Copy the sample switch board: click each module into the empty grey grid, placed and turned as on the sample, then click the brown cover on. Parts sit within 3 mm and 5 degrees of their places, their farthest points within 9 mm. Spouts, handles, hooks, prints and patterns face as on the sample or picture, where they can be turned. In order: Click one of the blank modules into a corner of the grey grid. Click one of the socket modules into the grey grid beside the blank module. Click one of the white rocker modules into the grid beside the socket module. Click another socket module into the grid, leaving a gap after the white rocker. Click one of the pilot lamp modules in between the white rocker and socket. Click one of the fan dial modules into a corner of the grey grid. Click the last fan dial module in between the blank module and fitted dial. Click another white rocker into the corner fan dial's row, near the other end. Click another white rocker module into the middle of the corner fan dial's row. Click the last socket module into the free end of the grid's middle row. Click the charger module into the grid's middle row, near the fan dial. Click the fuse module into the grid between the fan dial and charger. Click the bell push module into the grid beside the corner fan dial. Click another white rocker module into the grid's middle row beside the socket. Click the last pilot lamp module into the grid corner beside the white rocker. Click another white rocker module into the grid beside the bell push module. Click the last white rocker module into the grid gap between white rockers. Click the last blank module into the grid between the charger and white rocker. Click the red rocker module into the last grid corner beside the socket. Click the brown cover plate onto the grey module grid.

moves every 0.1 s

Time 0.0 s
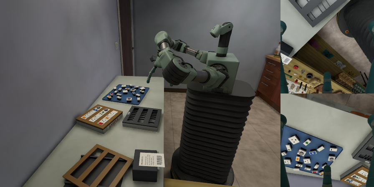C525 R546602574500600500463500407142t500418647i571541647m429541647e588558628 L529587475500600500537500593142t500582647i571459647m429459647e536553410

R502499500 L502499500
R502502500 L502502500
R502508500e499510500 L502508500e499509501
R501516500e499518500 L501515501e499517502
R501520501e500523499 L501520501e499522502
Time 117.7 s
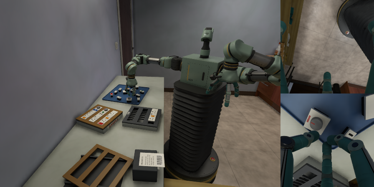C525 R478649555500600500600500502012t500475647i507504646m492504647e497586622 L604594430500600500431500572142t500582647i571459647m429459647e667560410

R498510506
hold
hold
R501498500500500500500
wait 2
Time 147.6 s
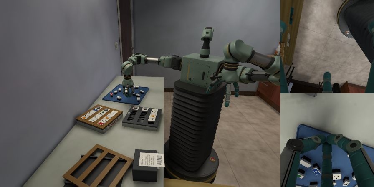C525 R469643540500600500411500547003t500488647i507503647m493504647e490583607 L604594430500600500431500572142t500582647i571459647m429459647e667560410

R452499554500509500500
R452499554501509500500
R453502553501509501500
R454508551500509501500
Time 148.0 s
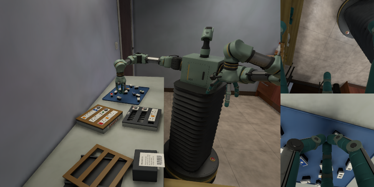C525 R453643557501600500417501555003t500488647i507503647m493504647e493583615 L604594430500600500431500572142t500582647i571459647m429459647e667560410

R461515544500508501500
R473522531
R485520518
R495513508
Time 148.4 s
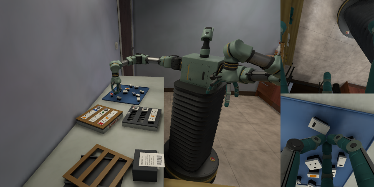C525 R442649568500600500421500561003t500488647i507503647m493504647e494585616 L604594430500600500431500572142t500582647i571459647m429459647e667560410

R499505502
hold
hold
R501498500500501500500
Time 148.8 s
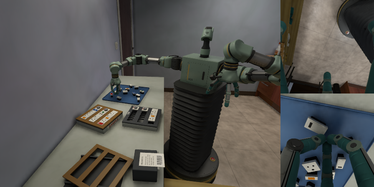C525 R442651569500600500421500561003t500488647i507503647m493504647e494585616 L604594430500600500431500572142t500582647i571459647m429459647e667560410

hold
hold
Rt500490500i503502499m497502500
Rt500491499
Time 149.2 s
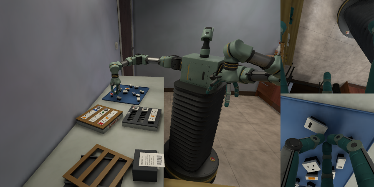C525 R442651569500600500421500562007t500484647i508504647m492504647e494585616 L604594430500600500431500572142t500582647i571459647m429459647e667560410

Rt500486502
Rt500483503
Rt500482502
Rt500484501
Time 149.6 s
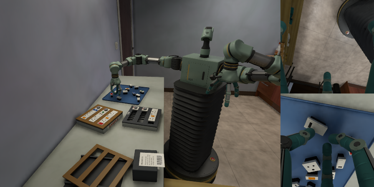C525 R442651569500600500421500562024t500464649i510505646m490506647e494585616 L604594430500600500431500572142t500582647i571459647m429459647e667560410

Rt500484499
Rt500484499
Rt500484498
Rt500489498
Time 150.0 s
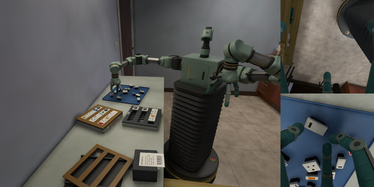C525 R442651569500600500421500562037t500444648i510505646m490506647e494585616 L604594430500600500431500572142t500582647i571459647m429459647e667560410

hold
hold
Rt500499500
hold
R502498499
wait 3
R502508499
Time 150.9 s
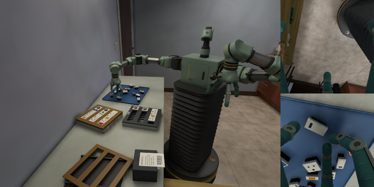C525 R442651568500600500421500562039t500440647i510505646m490506647e494585616 L604594430500600500431500572142t500582647i571459647m429459647e667560410

R502517499500499501500
R502523499
R502522500
R502514500
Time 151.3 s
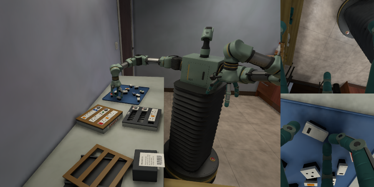C525 R442657568500600500421500561039t500440647i510505646m490506647e493587616 L604594430500600500431500572142t500582647i571459647m429459647e667560410

R502507500
hold
R501499500
hold
